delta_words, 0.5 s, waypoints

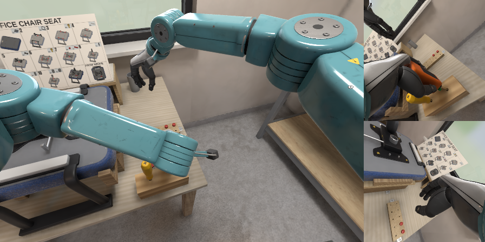R -125 328 460, 0 100 0, -83 0 55, 26, tips 15 26 124, 23 67 125, 6 67 125. L -39 447 254, -3 100 1, 34 2 -94, 35, tips 21 -20 124, 23 -71 125, 6 -68 125. Base. Camera 644, 0 75 67, 100 0 0

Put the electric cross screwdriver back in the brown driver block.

R right 0 open 1t500500500i500500500m500499500 L down 39 tipaway 0 close 15t502457483i498523493m499519491 B500500500
